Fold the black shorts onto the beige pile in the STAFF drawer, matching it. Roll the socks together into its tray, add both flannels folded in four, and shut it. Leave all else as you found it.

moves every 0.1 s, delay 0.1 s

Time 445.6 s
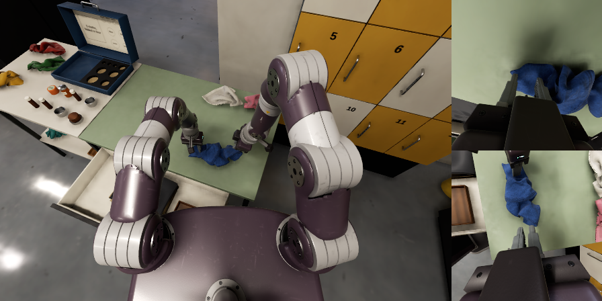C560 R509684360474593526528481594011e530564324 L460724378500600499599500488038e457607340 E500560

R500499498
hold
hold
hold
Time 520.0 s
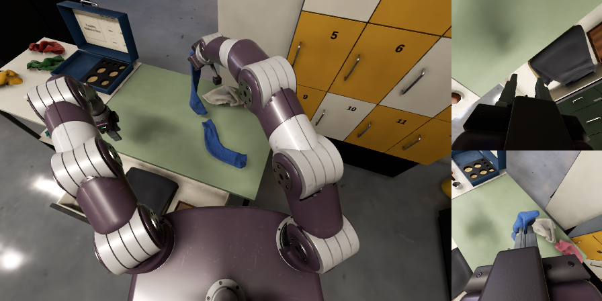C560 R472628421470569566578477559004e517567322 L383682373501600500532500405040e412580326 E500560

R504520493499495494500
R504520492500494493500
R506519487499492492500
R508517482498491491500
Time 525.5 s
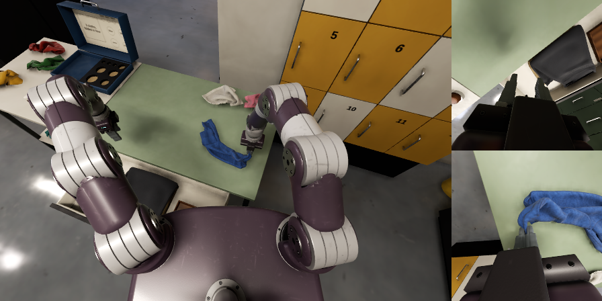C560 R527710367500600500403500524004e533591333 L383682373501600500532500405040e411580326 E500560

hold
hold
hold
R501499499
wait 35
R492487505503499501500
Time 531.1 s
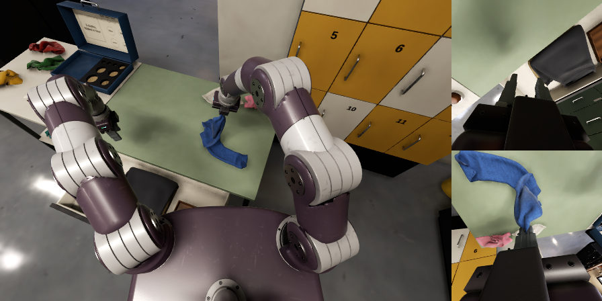C560 R494662391485592536403480510004e523565320 L383682373501600500532500405040e412580326 E500560

R485469519509498503500
R485468520509498503500
R485468520509498502500
R485468520510498502500
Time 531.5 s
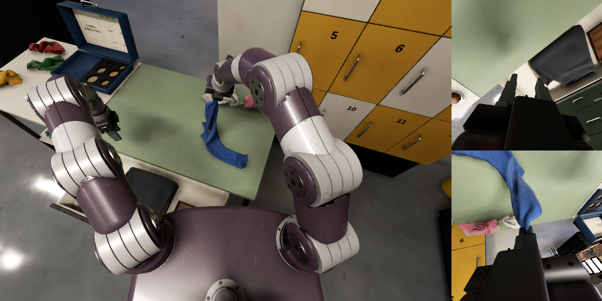C560 R487648400480586547403475503004e522562318 L383682373501600500532500405040e412580326 E500560

R486469519509497503500
R486468519509497503500
R486468519509498503500
R485467520510498503500
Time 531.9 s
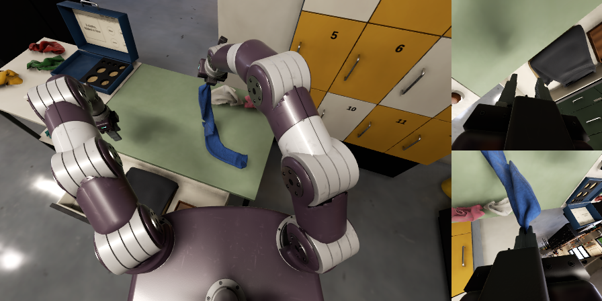C560 R480635410475578558404472496004e520561318 L383682373501600500532500405040e412580326 E500560

R486470518509498503500
R492481510
R498494502502499501500
hold
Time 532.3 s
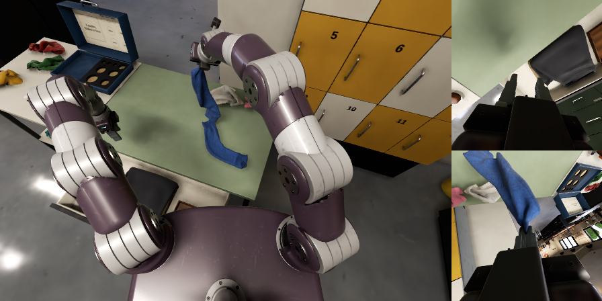C560 R474623417471570565405470491004e519562319 L383682373501600500532500405040e412580326 E500560

hold
hold
hold
hold
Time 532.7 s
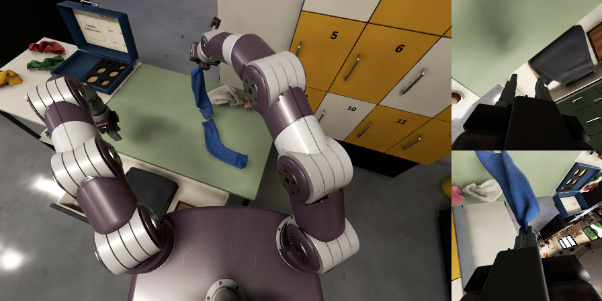C560 R474623418471570566405470490004e519562319 L383682373501600500532500405040e412580326 E500560

hold
hold
hold
hold
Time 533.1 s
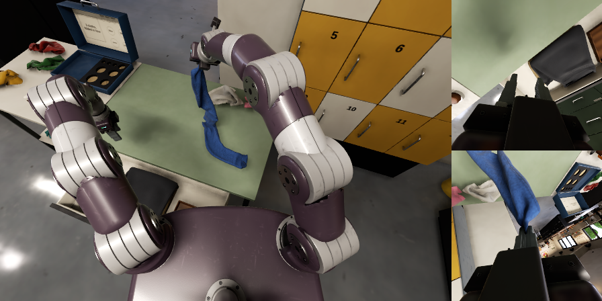C560 R474623418471570566405470490004e519562319 L383682373501600500532500405040e412580326 E500560

hold
hold
hold
hold
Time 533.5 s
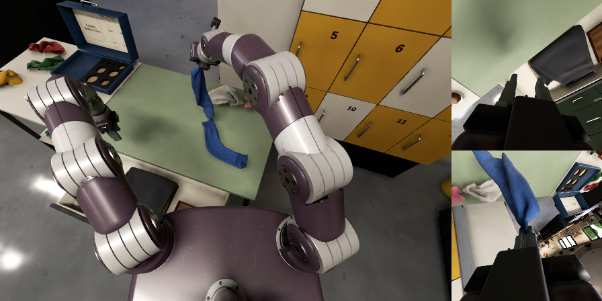C560 R474623418471570566405470490004e519562319 L383682373501600500532500405040e412580326 E500560

hold
hold
hold
hold
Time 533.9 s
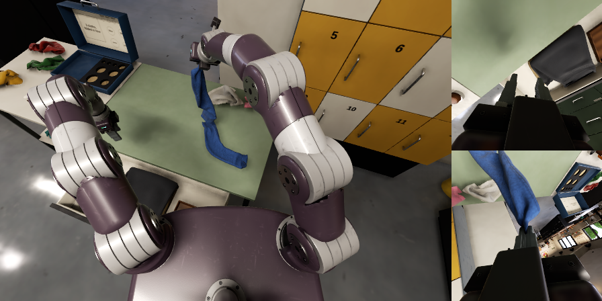C560 R474623418471570566405470490004e519562319 L383682373501600500532500405040e412580326 E500560

hold
hold
hold
hold
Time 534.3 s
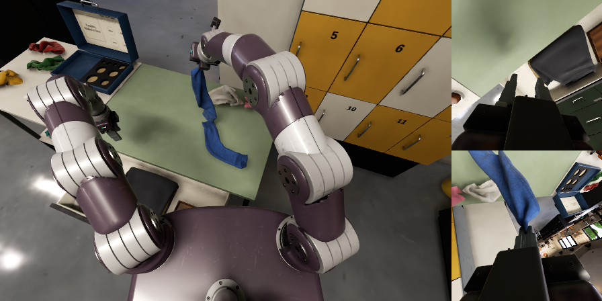C560 R474623418471570566405470490004e519562319 L383682373501600500532500405040e412580326 E500560

hold
hold
hold
hold
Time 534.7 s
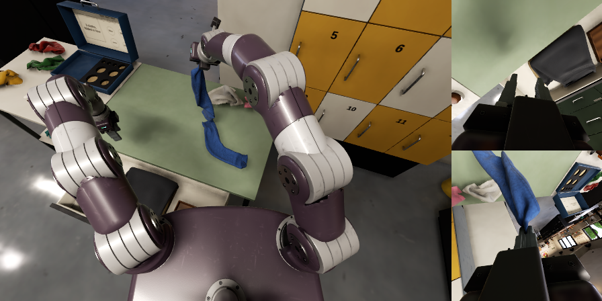C560 R474623418471570566405470490004e519562319 L383682373501600500532500405040e412580326 E500560

hold
hold
hold
hold
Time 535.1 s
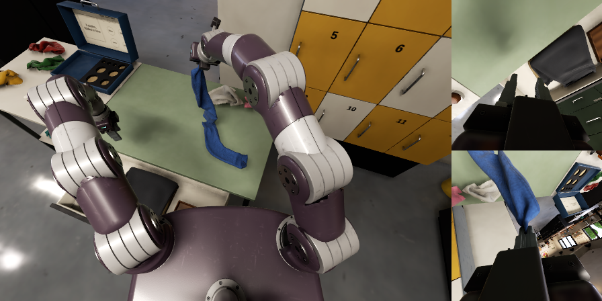C560 R474623418471570566405470490004e519562319 L383682373501600500532500405040e412580326 E500560

hold
hold
hold
R503507502501497498500
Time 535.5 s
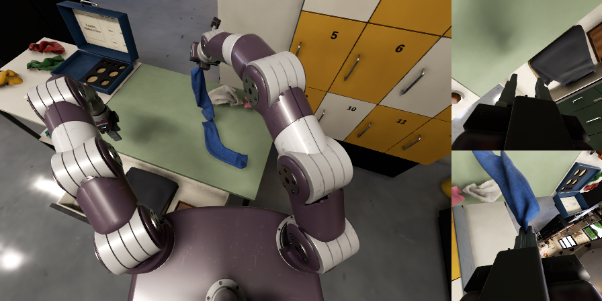C560 R474623418471570566405470490004e519562319 L383682373501600500532500405040e412580326 E500560

R505516505503494495500
R505520506503494494500
R505520506503494494500
R505519506503494494500
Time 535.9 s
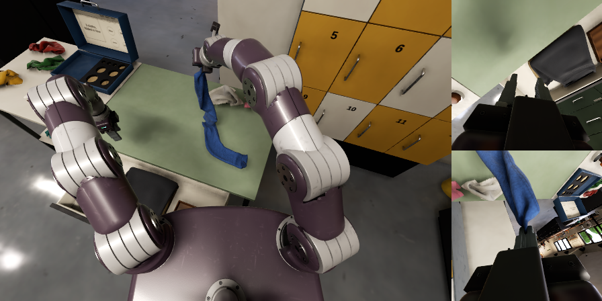C560 R475629420471570565404476483004e519566322 L383682373501600500532500405040e412580326 E500560

R505519504503494495500
R503520496500496496500
R501520487496499497500
R500520483494500497500
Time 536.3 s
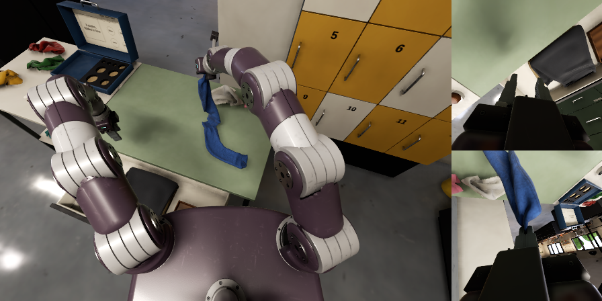C560 R476638421471570565405484475003e519571324 L383682373501600500532500405040e412580326 E500560

R500520483494500497500
R501521483495500498500
R502522483495500498500
R505521482493501498500
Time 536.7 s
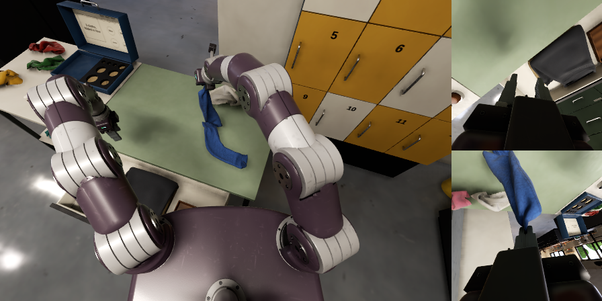C560 R476648414474577559404486476003e517572324 L383682373501600500532500405040e412580326 E500560

R508522479492502498500
R509522478492503498500
R510522479492503498500
R510522479492502498500
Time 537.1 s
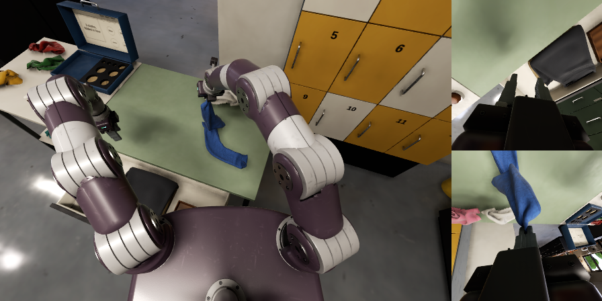C560 R478658406478584550403486481003e516572323 L383682373501600500532500405040e412580326 E500560

R510523479492502498500
R510522479492503498500
R510523478491503498500
R509522479492502498500
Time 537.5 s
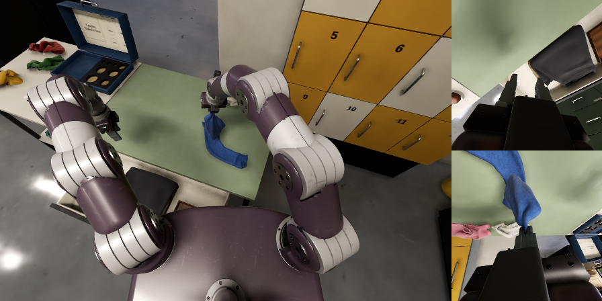C560 R482669397482590540402487486003e516574324 L383682373501600500532500405040e412580326 E500560

R510521479492503498500
R514519481493504498500
R518518485493504498500
R519517486493504498500
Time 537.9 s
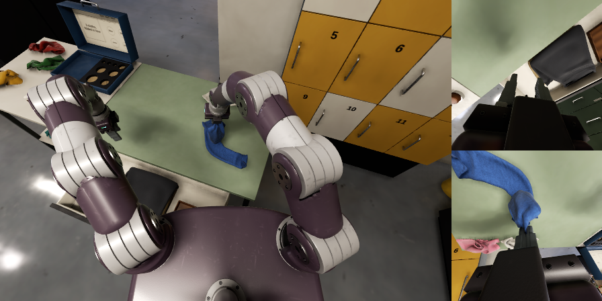C560 R487678388487594530401488493003e516576325 L383682373501600500532500405040e412580326 E500560

R519516486493504498500
R519516486494505498500
R519516486494505498500
R519516486493504498500
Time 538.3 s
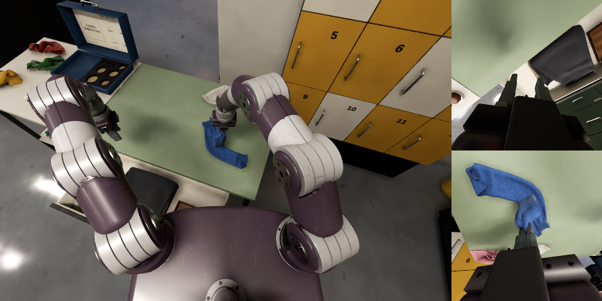C560 R495686382491597521400491500003e518579327 L383682373501600500532500405040e412580326 E500560

R519516485493504498500
R519516486494504497500
R519516487494505497500
R518515489495505499500
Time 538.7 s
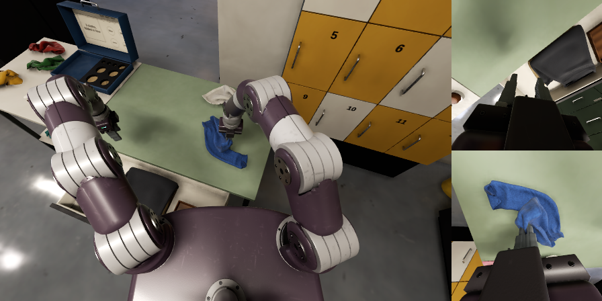C560 R503694377495599511400494507003e521583329 L383682373501600500532500405040e412580326 E500560

R518514491497504499500
R519514492498504499500
R518514492498505499500
R518513493498505499500
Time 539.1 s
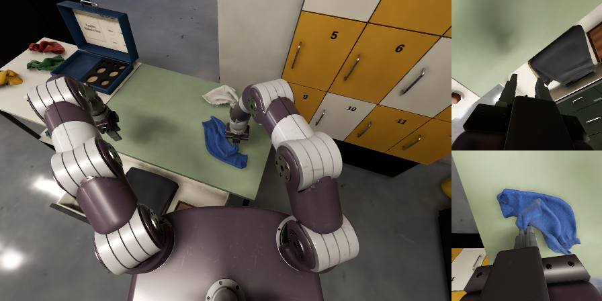C560 R510701373497600506401497515003e524587331 L383682373501600500532500405040e412580326 E500560

R518513493498505499500
R518514493498504499500
R518514493499504499500
R518513493499505499500
